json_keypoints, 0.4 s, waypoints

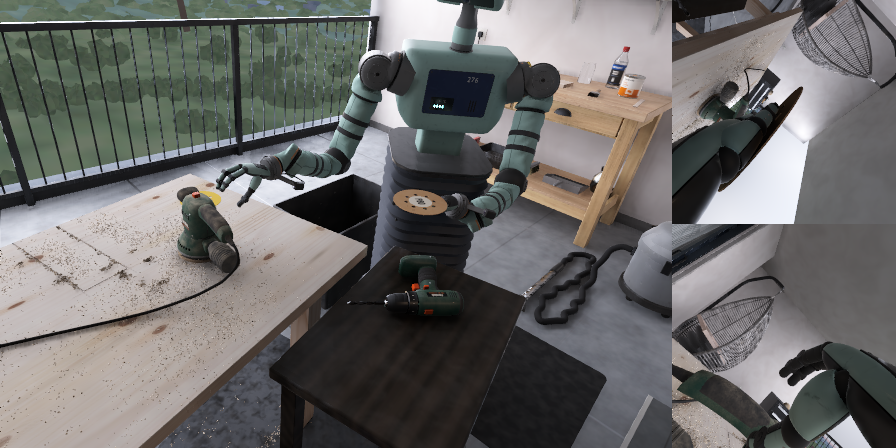R 476 -583 938, 55 -54 -64, 46 -44 77, 62, tips 13 2 104, 18 76 105, 3 76 105. L 484 -124 1019, 14 -43 89, -31 84 45, 25, tips 46 -87 63, 23 -121 81, 3 -129 86. Camera 1412 -335 1434, -86 1 -51, -3 100 7
{"right": {"points": [409.0, -518.7, 1014.6, 456.7, -565.0, 906.7, 494.4, -600.8, 969.6], "thumb": [12.6, 1.9, 104.5], "index": [17.9, 76.0, 105.2], "middle": [3.2, 76.3, 105.2]}, "left": {"points": [467.7, -72.1, 911.8, 477.1, -105.0, 1028.9, 491.1, -142.4, 1008.8], "thumb": [46.4, -87.3, 62.7], "index": [22.7, -120.6, 81.3], "middle": [3.2, -128.5, 85.9]}}

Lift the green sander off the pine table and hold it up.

{"right": {"points": [408.0, -523.1, 1016.9, 454.0, -569.9, 908.5, 490.4, -607.5, 970.8], "thumb": [12.7, 2.7, 104.3], "index": [17.9, 76.1, 105.1], "middle": [3.2, 76.4, 105.2]}, "left": {"points": [467.8, -72.0, 912.0, 477.0, -104.9, 1029.2, 491.0, -142.2, 1009.1], "thumb": [46.5, -87.7, 63.0], "index": [22.8, -120.6, 81.3]}}
